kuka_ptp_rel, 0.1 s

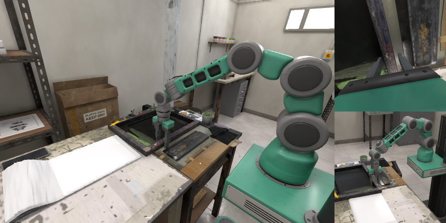R joints -9 14 50 65 0 51 100, 562 80 816, 0 0 -100, -100 1 0, 52. Torso joints 504. Camera 71 598 1313, 61 -68 -40, -73 -68 5

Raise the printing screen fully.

GRIP(12.2)
